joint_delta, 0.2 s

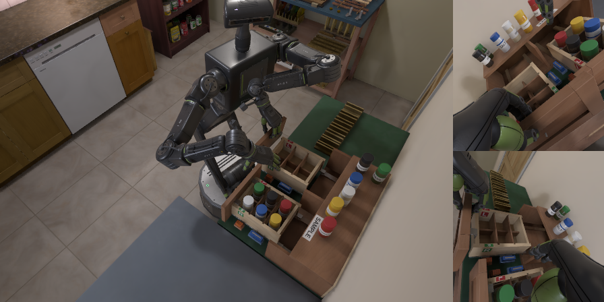R joints 48 63 -23 115 97 -87 -19, 409 -258 264, 0 0 -100, 48 88 0, 96, tips 15 -12 123, 21 106 124, 4 106 125, -13 107 122, -28 104 102. L joints 105 -7 -98 126 73 -101 139, 278 -69 195, -2 -1 -100, -99 -12 2, 12, tips 17 -38 125, 22 -66 125, 3 -66 128, -10 -40 66, -21 -39 60. Torso joints 457. Base. Camera 823 -783 1213, -46 40 -79, 66 75 -1

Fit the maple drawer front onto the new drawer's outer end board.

R499502501501501501500500 L439497486499449468499488t503466483i499519493m501514495r500500500l500500500
